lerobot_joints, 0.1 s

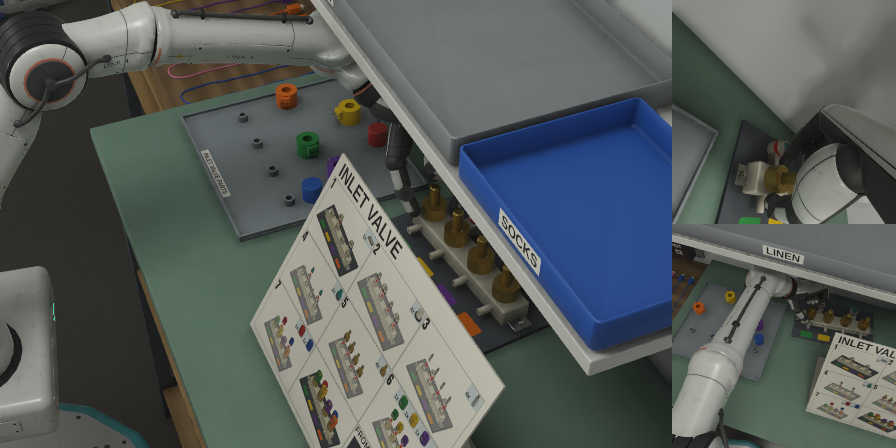R joints -12 31 77 -61 57 20, 788 24 60, -4 -43 -90, 99 -13 2, 25, tips 20 34 176, 22 97 178, 10 62 95, -14 59 84, -30 57 76. Torso joints 320. Base. Camera 407 -1131 1130, 14 72 -68, 98 -22 -3
{"j1.pos": -12.5, "j2.pos": 30.8, "j3.pos": 77.5, "j4.pos": -60.9, "j5.pos": 57.0, "j6.pos": 20.5, "grip.pos": 18, "thumb_x.pos": 20.3, "thumb_y.pos": 33.9, "thumb_z.pos": 176.4, "index_x.pos": 21.7, "index_y.pos": 97.5, "index_z.pos": 177.8, "middle_x.pos": 9.6, "middle_y.pos": 62.3, "middle_z.pos": 95.1, "ring_x.pos": -13.8, "ring_y.pos": 58.9, "ring_z.pos": 83.9, "little_x.pos": -30.4, "little_y.pos": 57.2, "little_z.pos": 76.1, "t1.pos": 320.2, "forward.pos": 0.0, "left.pos": 0.0, "turn_left.pos": 0.0}

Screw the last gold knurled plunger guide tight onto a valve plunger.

{"j1.pos": -9.0, "j2.pos": 25.2, "j3.pos": 85.7, "j4.pos": -48.1, "j5.pos": 39.6, "j6.pos": 7.6, "grip.pos": 18, "thumb_x.pos": 21.3, "thumb_y.pos": 33.8, "thumb_z.pos": 176.4, "index_x.pos": 21.7, "index_y.pos": 97.9, "index_z.pos": 177.8, "middle_x.pos": 8.6, "middle_y.pos": 62.6, "middle_z.pos": 100.2, "ring_x.pos": -13.8, "ring_y.pos": 56.8, "ring_z.pos": 91.0, "little_x.pos": -30.4, "little_y.pos": 55.3, "little_z.pos": 82.2, "t1.pos": 320.1, "forward.pos": -0.1, "left.pos": 0.0, "turn_left.pos": 0.0}
